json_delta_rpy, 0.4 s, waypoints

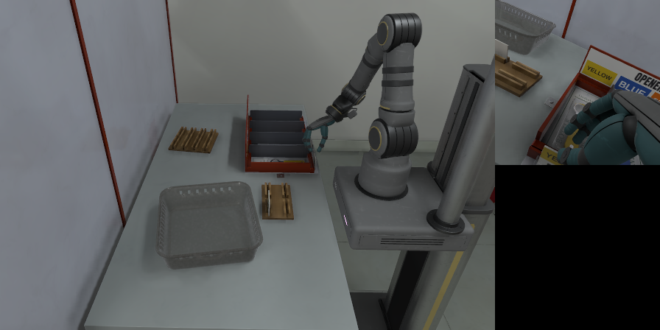R 225 -195 73, 6 39 -92, 100 -8 4, 14, tips 12 26 105, 20 53 106, 5 53 105. Base. Camera 432 897 731, 1 -83 -55, -100 -2 0

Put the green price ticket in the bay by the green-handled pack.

{"arm": {"position": {"x": 28.6, "y": 41.2, "z": 28.2}, "rotation": {"roll": -3.8, "pitch": -0.2, "yaw": 31.0}, "grip": 0.19, "thumb": {"thumb_x": 0.1, "thumb_y": -0.8, "thumb_z": 0.0}, "index": {"index_x": 0.0, "index_y": -0.1, "index_z": 0.0}, "middle": {"middle_x": 0.0, "middle_y": 0.1, "middle_z": 0.0}}, "base": {"forward": 0.1, "left": 0.1, "turn_left": 0.0}}
